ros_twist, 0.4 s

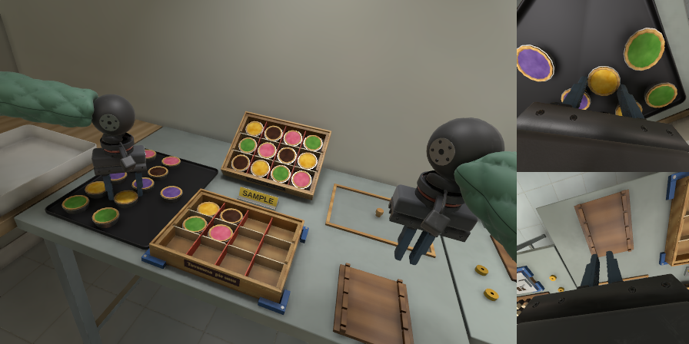R 432 -676 142, 0 0 -100, 36 93 0, 14. L 701 -98 32, 0 0 -100, -32 95 0, 56. Camera 82 -356 513, 84 -9 -53, -4 -99 11

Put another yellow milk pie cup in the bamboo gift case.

right_twist: {linear: {x: 0.000, y: 0.001, z: 0.000}, angular: {x: 0.00, y: 0.00, z: 0.00}}
right_gripper: {position: 0.014}
left_twist: {linear: {x: -0.014, y: -0.017, z: 0.100}, angular: {x: 0.00, y: 0.00, z: 0.02}}
left_gripper: {position: 0.055}
